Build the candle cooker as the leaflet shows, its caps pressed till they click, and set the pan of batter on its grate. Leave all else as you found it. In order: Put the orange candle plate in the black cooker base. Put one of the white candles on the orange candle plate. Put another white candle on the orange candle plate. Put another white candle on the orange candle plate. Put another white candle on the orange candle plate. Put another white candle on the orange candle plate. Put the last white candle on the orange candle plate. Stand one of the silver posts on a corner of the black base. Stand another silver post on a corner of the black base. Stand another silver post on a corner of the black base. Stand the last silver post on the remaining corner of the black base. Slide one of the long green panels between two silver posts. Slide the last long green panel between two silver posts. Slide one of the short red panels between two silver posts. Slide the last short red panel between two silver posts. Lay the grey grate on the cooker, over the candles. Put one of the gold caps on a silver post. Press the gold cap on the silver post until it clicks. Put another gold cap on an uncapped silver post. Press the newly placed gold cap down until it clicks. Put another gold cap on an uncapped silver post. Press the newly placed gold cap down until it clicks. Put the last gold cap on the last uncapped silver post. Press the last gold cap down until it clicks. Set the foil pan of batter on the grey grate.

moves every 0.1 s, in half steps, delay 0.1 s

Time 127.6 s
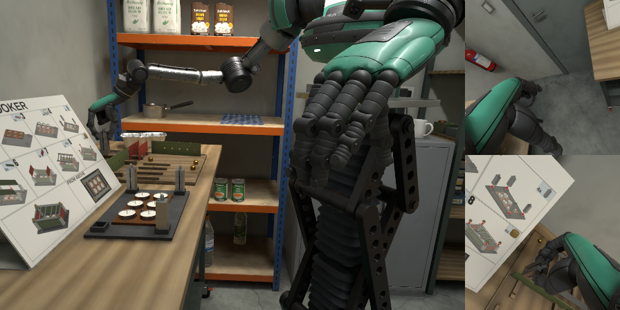C514 R411546488500600503400500490017t515531624i523562625m506563625r490542556l478541551e507498535 L531519326500600500588500548096t515512623i521394624m504394625r487393622l472396602e631498352

R606498476498468498500e553474570
R606500476498468498500
R606502474498466498500
R603500471498464498500
R596500464498462498500
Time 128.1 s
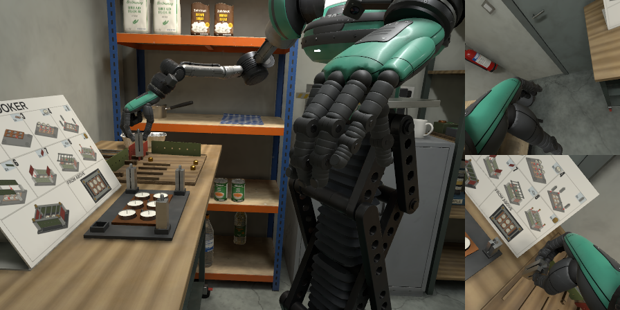C514 R439546482499600502408500461017t515531624i523562625m506563625r490542556l478541551e521490551 L531519326500600500588500548096t515512623i521394624m504394625r487393622l472396602e631498352

R586500457500462498500
R572500447500462498500
R556500441498462498500
R539500433498462498500
R526500427500462498500
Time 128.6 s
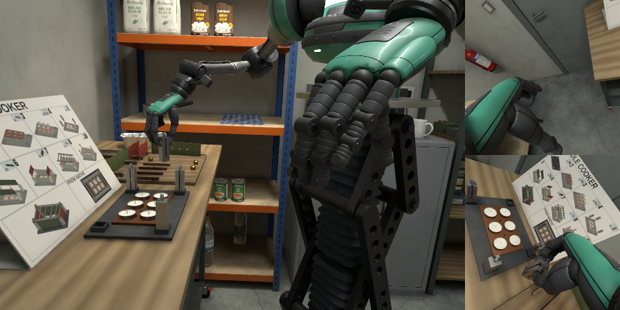C514 R457546467500600501427501431017t515531624i523562625m506563625r490542556l478541551e521487553 L531519326500600500588500548096t515512623i521394624m504394625r487393622l472396602e631498352

R509500418500462498500
R495500413498462500500
R478498406498462500500
R467498401498464498500
R459498398498466500500
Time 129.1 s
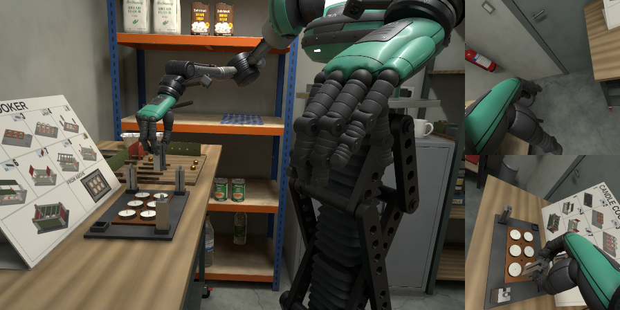C514 R454547444501600502455502411017t515531624i523562625m506563625r490542556l478541551e507496536 L531519326500600500588500548096t515512623i521394624m504394625r487393622l472396602e631498352

R455498399498466500500
R451498401498466500500
R450498403498468500500
R452504403498468500500
R454514405498470502500
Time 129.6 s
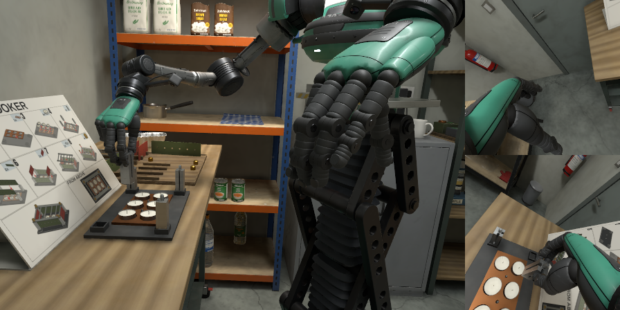C514 R442547417502600502485502401017t515531624i523562625m506563625r490542556l478541551e493499506 L531519326500600500588500548096t515512623i521394624m504394625r487393622l472396602e631498352

R462536418498476502500
R472556440500482500500
R484560468500490500500
R493552489498496502500
R498532500
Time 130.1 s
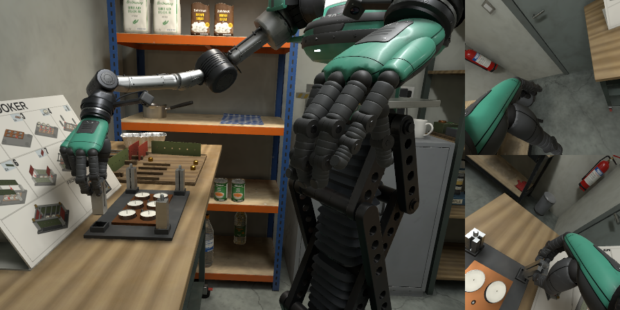C514 R435560403501600501500501400017t515531624i523562625m506563625r490542556l478541551e490496484 L531519326500600500588500548096t515512623i521394624m504394625r487393622l472396602e631498352

hold
R500500502
hold
hold
R500504502
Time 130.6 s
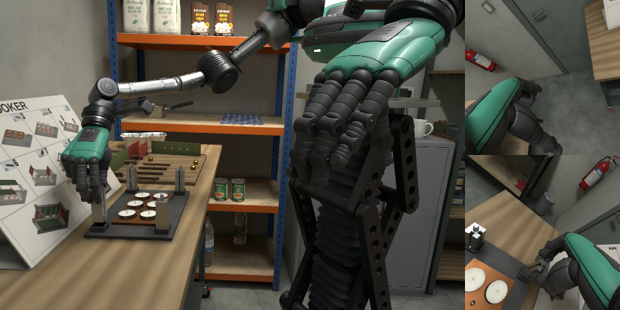C514 R435561403501600501500501400017t515531624i523562625m506563625r490542556l478541551e491497483 L531519326500600500588500548096t515512623i521394624m504394625r487393622l472396602e631498352

R498508502500502500500
R500508502
R500508500
R500510500
R500510500
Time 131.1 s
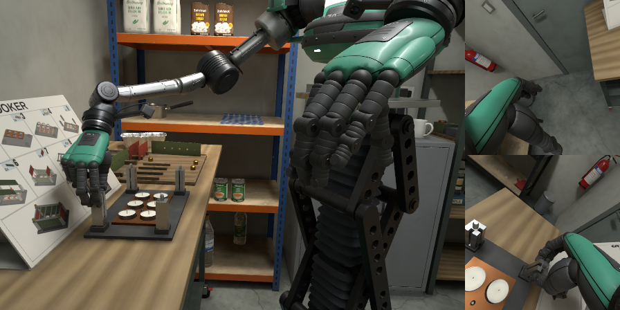C514 R435564403501600501499501400017t515531624i523562625m506563625r490542556l478541551e491497482 L531519326500600500588500548096t515512623i521394624m504394625r487393622l472396602e631498352

R500510500
R500510500
R500508500
hold
hold
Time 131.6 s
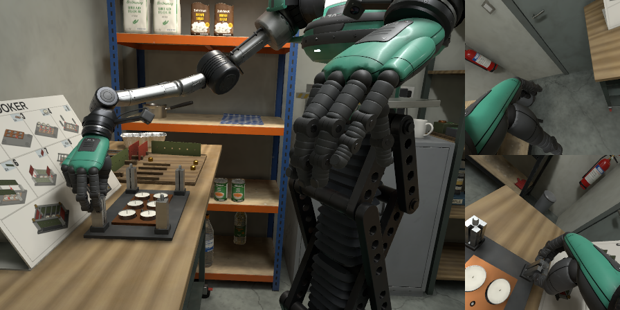C514 R435566403501600501499501400017t515531624i523562625m506563625r490542556l478541551e491497481 L531519326500600500588500548096t515512623i521394624m504394625r487393622l472396602e631498352

hold
Rt502512497i499494498m500494498r500501500
Rt501504499i500498499m500498499
Rt500499500i500501500m500501500r500499500
Rt500499500i500501500m500502500r500499500
Rt500498500i500502500m500502500
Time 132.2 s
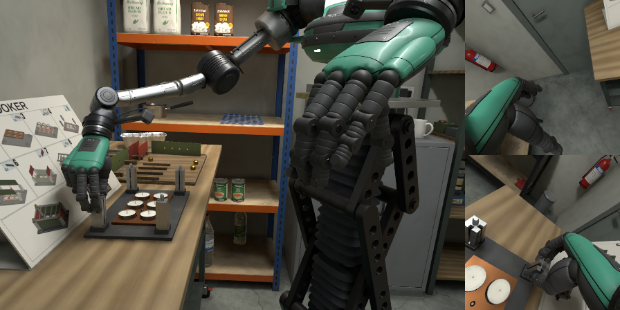C514 R435566403501600501499501400020t515529624i524564625m506564625r490541556l478541551e491497481 L531519326500600500588500548096t515512623i521394624m504394625r487393622l472396602e631498352

Rt500498500i500502500m500502500
Rt500494500i500506500m500506500r500500502l500499501
Ri500506500m500506500r500499504l500499503
Rl501498504
Rr500499506l501499505
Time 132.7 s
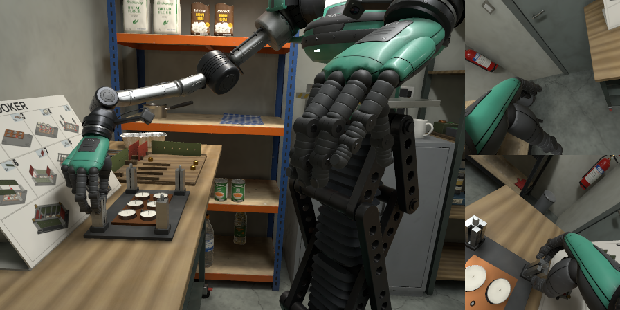C514 R435566403501600501499501400033t515523624i524570625m506571625r490541560l478540554e491497481 L531519326500600500588500548096t515512623i521394624m504394625r487393622l472396602e631498352

hold
Rr500500504l500500503
Rr500500502
Rr500500502l500500502
hold
R500494500
R502474500
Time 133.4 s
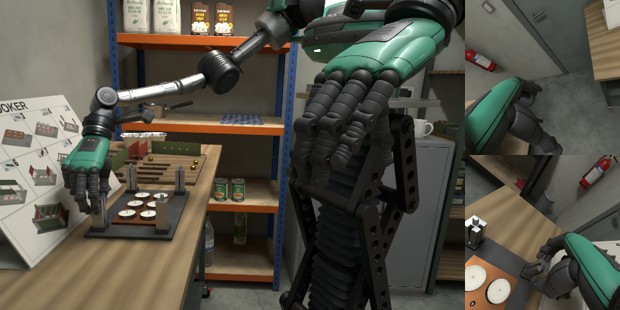C514 R435566403501600501499501400034t515522624i524571625m506571625r490540566l478539559e491497481 L531519326500600500588500548096t515512623i521394624m504394625r487393622l472396602e631498352

R501448504t500503500i500497500m500497500
R499422510500502500500t500505500i500495500m500495500
R497406520500508500500i500495500
R493404537500516502500t500504500i500495500m500495500
R488412557500524500500t500504500i500496500m500495500
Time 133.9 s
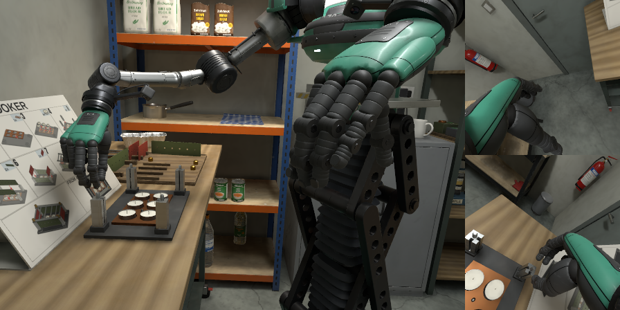C514 R435548406500600501495501400024t515527624i524566625m506567625r490540566l478539559e489496493 L531519326500600500588500548096t515512623i521394624m504394625r487393622l472396602e631498352

R482428576500530500500t499500500i500499500m501500500
R478448588500536500500t501513497i499494498m500495498r500500499l501500499
R477468594500538500500t500502500i500499500m500499500r500501500l501500500
R477480594500538500500t501509498i499495499m499495499r500500499
R478490592500538502500t501517493i499490497m499490496r500500497l500500498
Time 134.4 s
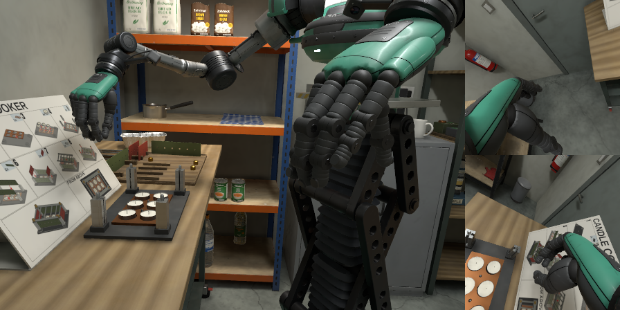C514 R429533428499600500465500406012t516535623i523561625m506562625r490540566l479539559e492495515 L531519326500600500588500548096t515512623i521394624m504394625r487393622l472396602e631498352

R478496592500540502500t499496501i500502501m500501501r500500501l500500501
R476498592500540500500r500500501l500500501
R476500592500538500500t499488504
R476500590500538502500
R478500590500538502500
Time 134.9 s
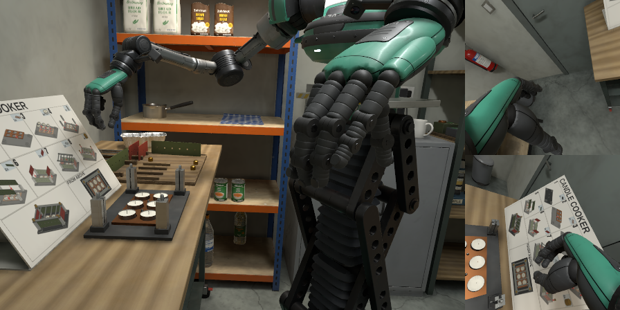C514 R423532453498600500434498425015t515532624i523562626m506562625r490540566l479539559e499492532 L531519326500600500588500548096t515512623i521394624m504394625r487393622l472396602e631498352

R478500592500540500500
R476500592500540500500
R476500590500538502500
R476500590502538502500
R476504592502540502500
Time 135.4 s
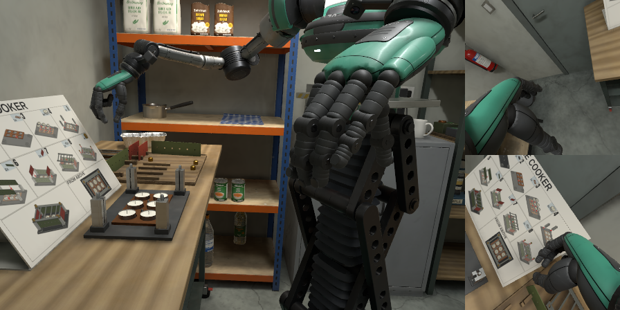C514 R416532477496600500411497454016t515531624i523562626m506562625r490540566l479539559e505487543 L531519326500600500588500548096t515512623i521394624m504394625r487393622l472396602e631498352

R476510592500540502500
R476520590500538500500
R474534587500538500500e513500510
R475554581500536502500
R478570574502532502500
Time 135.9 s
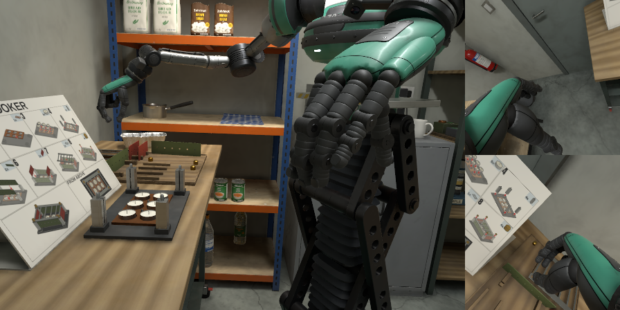C514 R409537501495600501401495488016t515531624i523562626m506562625r490540566l479539559e509486547 L531519326500600500588500548096t515512623i521394624m504394625r487393622l472396602e631498352

R485582554502524500500
R490586533500516500500
R494574513500508502500
R497554504
R500528500
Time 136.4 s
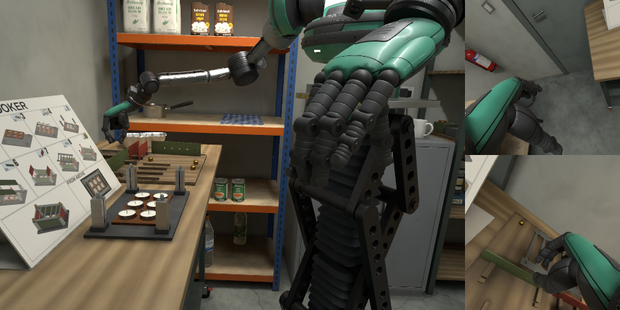C514 R406558512495600502400495505016t515531624i523562626m506562625r490540566l479539559e510494541 L531519326500600500588500548096t515512623i521394624m504394625r487393622l472396602e631498352

hold
hold
R502516498
R503532496500498500500
R501538496
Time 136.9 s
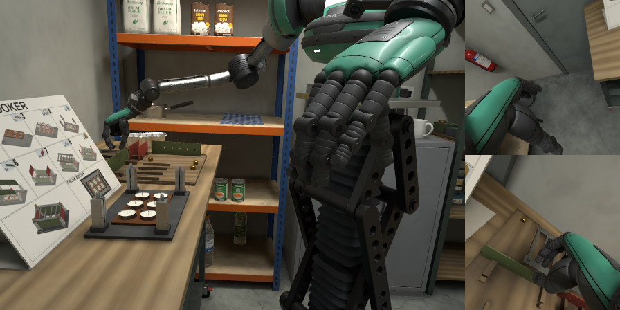C514 R407562512495600502400494504016t515531624i523562626m506562625r490540566l479539559e511496539 L531519326500600500588500548096t515512623i521394624m504394625r487393622l472396602e631498352

R500532498
R500520500
hold
hold
Rt500504500i500496500m500497500
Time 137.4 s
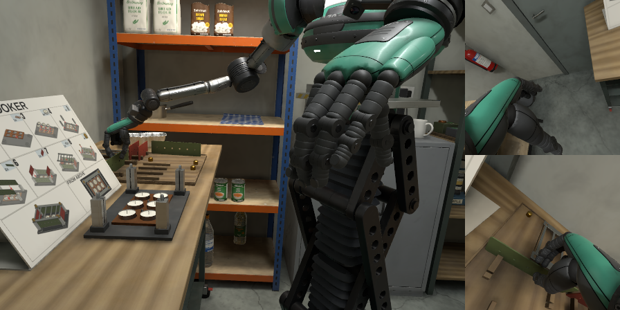C514 R407568512495600502400494503016t515531624i523562626m506562625r490540566l479539559e510498537 L531519326500600500588500548096t515512623i521394624m504394625r487393622l472396602e631498352

Rt500506500i500494500m500495500
Ri500493500m500494500
Rt500505500i500493500m500494500
Rt500505500i500493500m500494500
Rt500505500m500495500
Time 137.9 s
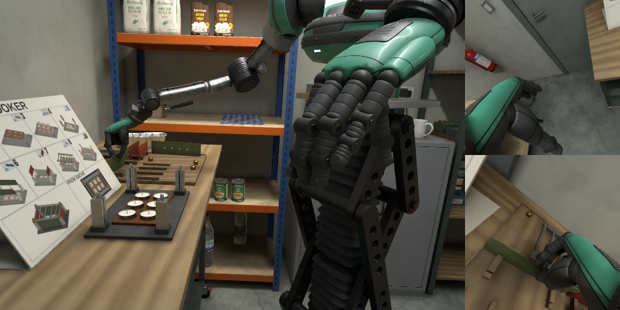C514 R407568512495600502400494503000t515538625i524554626m506554626r490540566l479539559e510498537 L531519326500600500588500548096t515512623i521394624m504394625r487393622l472396602e631498352

Rt500501499i500497499m500499499
Rt502520491i497489495m499491494r500500499l500500499
Rt505537479i495481490m498483489r500500497l500500497
Rt508546469i493476486m498478485l501500497
Rt508544470r500500497
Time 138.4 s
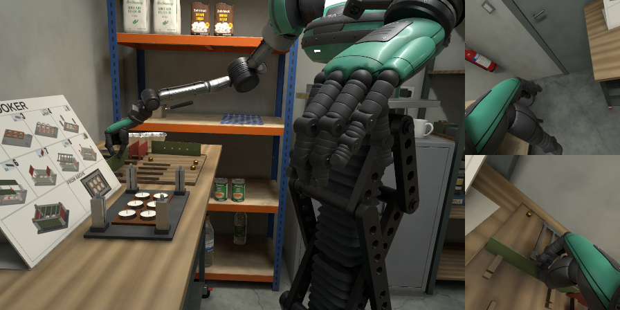C514 R407568512495600502400495503000t515541624i523551625m507552625r490540563l479539557e510498537 L531519326500600500588500548096t515512623i521394624m504394625r487393622l472396602e631498352

R500494500i493476486r500500497l501501498
R500474500l500500498
R502450500r500500497l500500498
R502422498l500500498
R503404494r500501497l500501498
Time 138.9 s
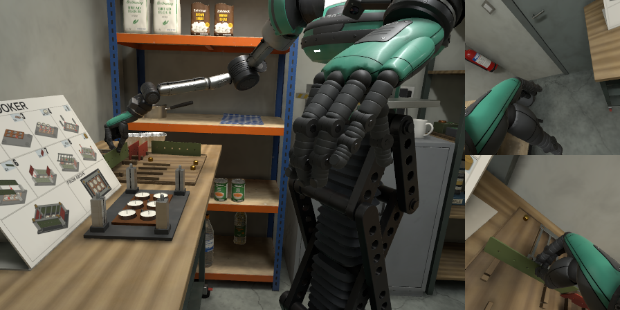C514 R407559512494600502400494504000t515542623i524551625m506552625r490540560l479539554e511494541 L531519326500600500588500548096t515512623i521394624m504394625r487393622l472396602e631498352

R504392486
R509392479e490456527
R513400459r500501498l500501499
R520414440
R529442421
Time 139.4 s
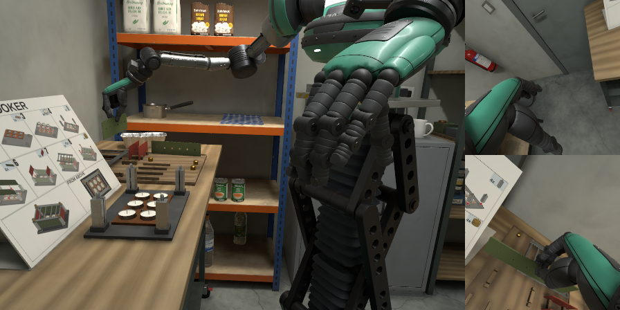C514 R409532503494600502400494504000t515542623i524551625m506552625r490542557l478541552e509486546 L531519326500600500588500548096t515512623i521394624m504394625r487393622l472396602e631498352

R533470405498498500500r499501499l500501499
R536490396498498502500
R536496394
R538500394
R536500396498498500500
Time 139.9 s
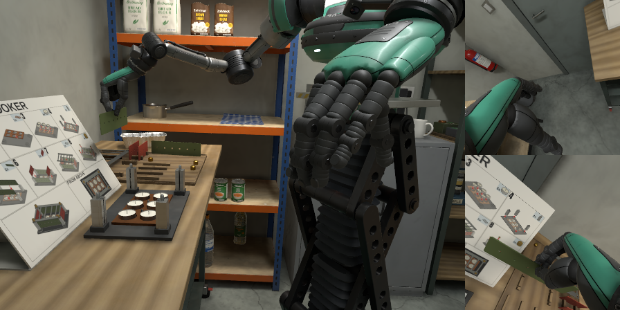C514 R419528476493600501400493503000t515542623i524551625m506552625r490542556l478542551e505494536 L531519326500600500588500548096t515512623i521394624m504394625r487393622l472396602e631498352

R536500396498498502500
R536498394
R538500394
R538502396
R535516400498500502500
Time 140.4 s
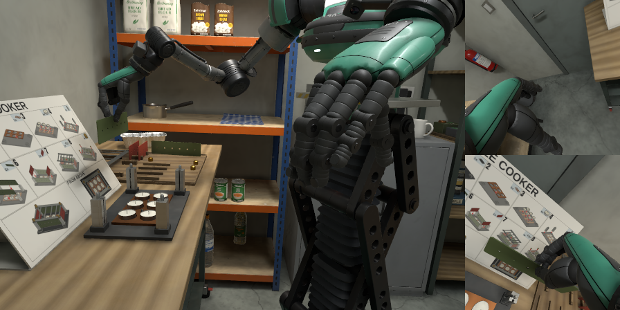C514 R429529447492600501400492502000t515542623i524551625m506552625r490542556l478542551e500502518 L531519326500600500588500548096t515512623i521394624m504394625r487393622l472396602e631498352

R532534407e498522437
R524558428
R514574453
R509574477498498500500
R503558492
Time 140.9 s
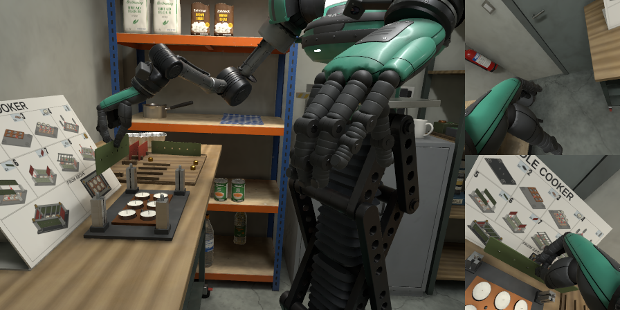C514 R435544430492600500400492502000t515542623i524551625m506552625r490542556l478542551e503508506 L531519326500600500588500548096t515512623i521394624m504394625r487393622l472396602e631498352

R502530500
hold
hold
hold
R498500500
R500504500502502502500
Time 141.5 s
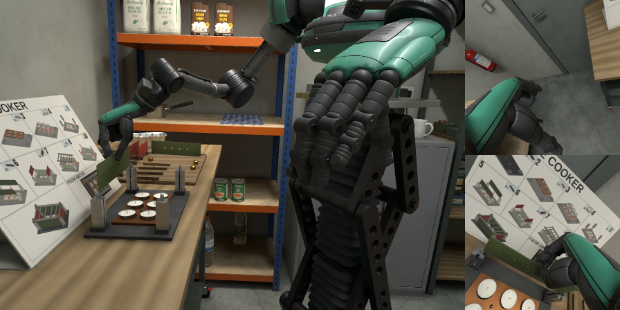C514 R435548430492600499400492501000t515542623i524551625m506552625r490542556l478542551e504509506 L531519326500600500588500548096t515512623i521394624m504394625r487393622l472396602e631498352

R500506500501504504500t508543471i492475486r500501500
R500510500
R500510502
R502508502
R501504504
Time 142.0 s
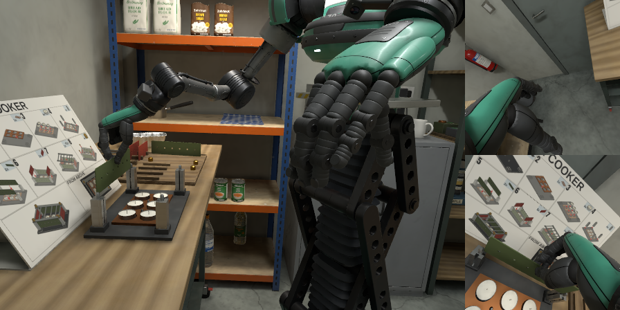C514 R435550431490599500401490503000t515542623i524551625m506552625r490543556l478542551e505509506 L531519326500600500588500548096t515512623i521394624m504394625r487393622l472396602e631498352

R499506504
R500508502
R500510498502500500500
R501510496506500501500
R501508496
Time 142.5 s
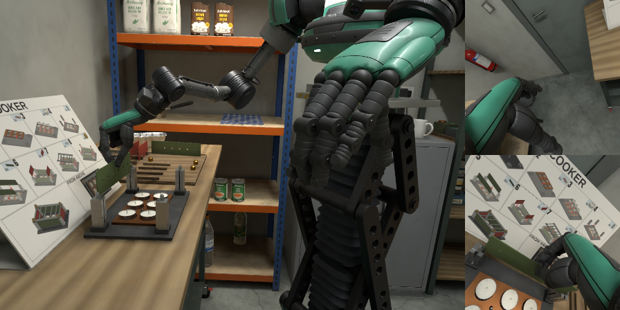C514 R435552431490599501401490503000t515542623i524551625m506552625r490543556l478542551e505510505 L531519326500600500588500548096t515512623i521394624m504394625r487393622l472396602e631498352

hold
hold
hold
R500484500
R500472500
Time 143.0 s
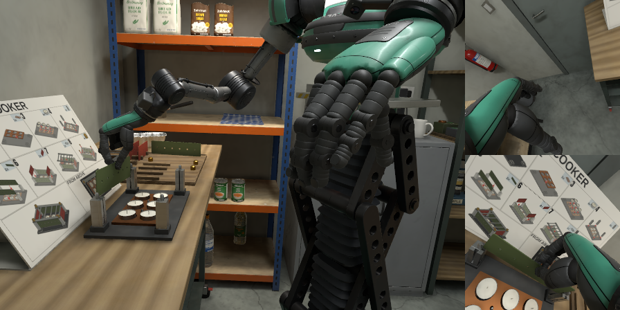C514 R435553431489599502401489503000t515542623i524551625m506552625r490543556l478542551e505510505 L531519326500600500588500548096t515512623i521394624m504394625r487393622l472396602e631498352

R500478500
R500490500
hold
hold
hold
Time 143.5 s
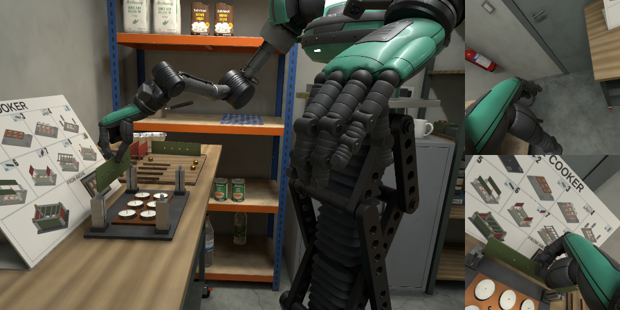C514 R435549431489599502401489503000t515542623i524551626m506552625r490543556l478542551e504509505 L531519326500600500588500548096t515512623i521394624m504394625r487393622l472396602e631498352

R500498500498498500500
R502498500496498499500i492474485
R502502500
R500506500498500500500
R500508502
R501506504
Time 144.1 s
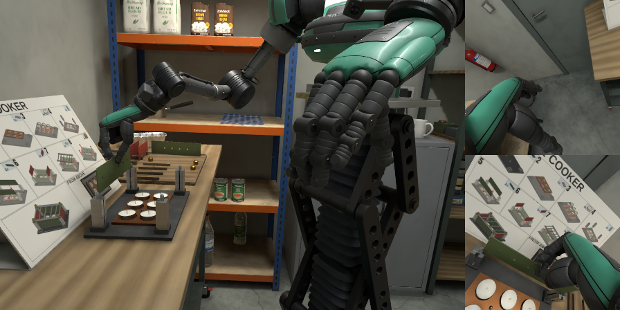C514 R435550430490599500401490502000t515542623i524551625m506552625r490543556l478542551e505510506 L531519326500600500588500548096t515512623i521394624m504394625r487393622l472396602e631498352

R501506504
R500508502
R500510500502500500500
R501510496504500499500
R501506496506500501500
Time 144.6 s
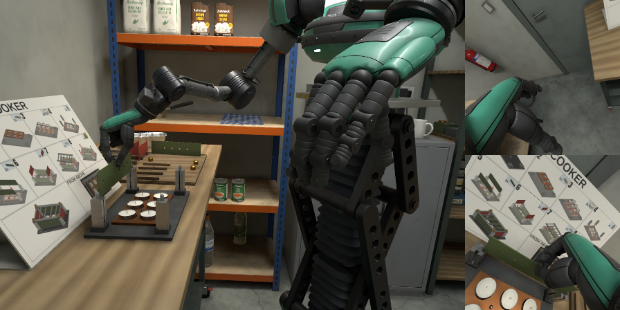C514 R435552431490599501401490502000t515542623i524551625m506552625r490543556l478542551e505510505 L531519326500600500588500548096t515512623i521394624m504394625r487393622l472396602e631498352

R500502498e492496497
R500500498500500500500
hold
hold
R500510502
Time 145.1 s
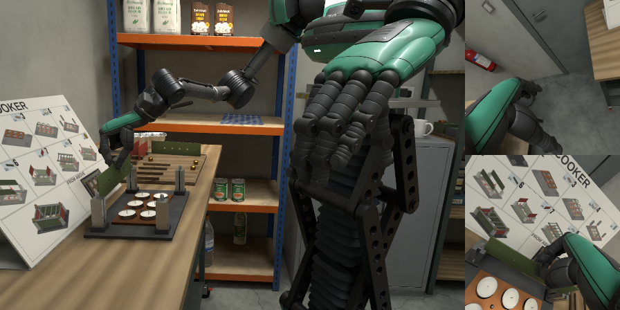C514 R435553430490599503401490502000t515542623i524551625m506552625r490543556l478542551e504509505 L531519326500600500588500548096t515512623i521394624m504394625r487393622l472396602e631498352

R500520500
R500526500
R500524500
R502524500
R502524498
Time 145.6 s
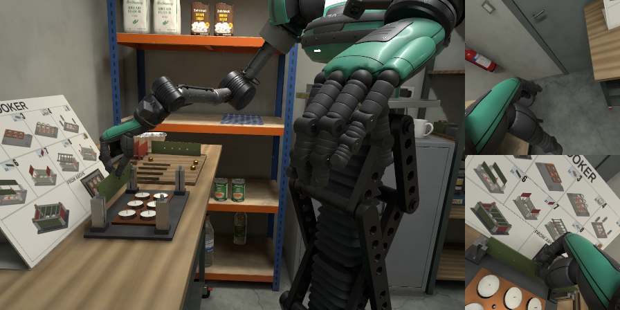C514 R435559431490599503401490502000t515542623i524551625m506552625r490543556l478542551e505510504 L531519326500600500588500548096t515512623i521394624m504394625r487393622l472396602e631498352

R500524500
R500522500
R500514500
hold
hold
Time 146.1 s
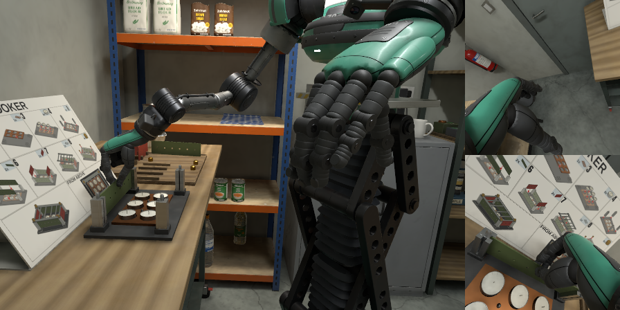C514 R436564431490599503401490502000t515542623i524551625m506552625r490543556l478542551e506511504 L531519326500600500588500548096t515512623i521394624m504394625r487393622l472396602e631498352

hold
Rt504524489i496486494m499488494
Rt499500500i500499500m500499500
Rt500499500i500501500m499501500
Rt500499500i500501500m499502500
Rt500500499i500502499m500502499
